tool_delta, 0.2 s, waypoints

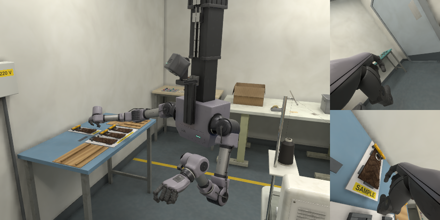R -566 722 1986, 19 89 42, -80 -11 59, 21, tips 16 22 108, 23 71 110, 5 44 75, -11 40 66, -27 38 60. L -1 646 866, -36 88 -30, 68 47 57, 23, tips 15 -20 108, 23 -72 109, 5 -44 74, -11 -40 66, -27 -37 60. Base. Camera 773, 0 28 96, 100 -1 0

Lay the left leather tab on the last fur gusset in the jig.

R507496498500501500499t500500500i500500500m500500500r500500500l500501500 L495493499501500500501t500500500m500500500r500500499l500500500 B521512545
